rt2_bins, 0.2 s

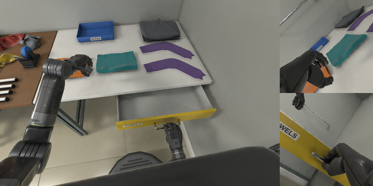R 281 -200 717, 82 -2 -57, 57 0 82, 0, tips 16 39 123, 21 51 125, 5 49 124, -13 52 121, -27 55 109. L 589 169 923, 25 -7 -97, -93 25 -26, 42, tips 15 -18 125, 21 -75 125, 4 -75 125, -13 -76 122, -27 -78 109. Base. Head -10 56. Camera 64 -12 1433, 54 -10 -83, -18 -98 0

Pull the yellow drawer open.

0 123 128 128 128 128 128 255 128 128 128 128 128 128 128 128 128 128 128 128 128 128 128 128 128 128 128 128 128 144 128 128 128 128 128 128 128 128 128 128 128 128 128 128 128 128 128 128 128 128
